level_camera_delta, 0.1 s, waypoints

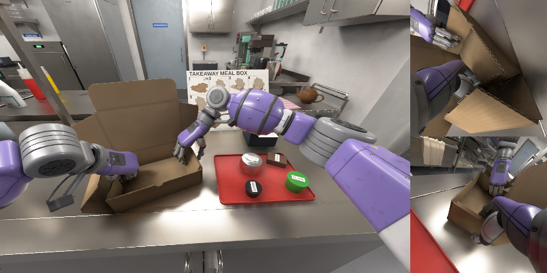R -45 336 352, 0 100 0, -92 0 -40, 34, tips 15 24 123, 21 73 125, 4 74 124, -13 71 122. L -259 343 280, -49 82 30, -79 -27 -54, 0, tips 15 -43 122, 21 -56 125, 5 -54 124, -13 -51 121. Base. Head -14 34. Camera 1273, 0 56 83, 100 0 0

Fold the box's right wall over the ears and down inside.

R500502500500500499487t501509498i500494499m500498500r500498500 L500505500497500500500t500464477i498524487m500505498r500500500 B500500500 E502500
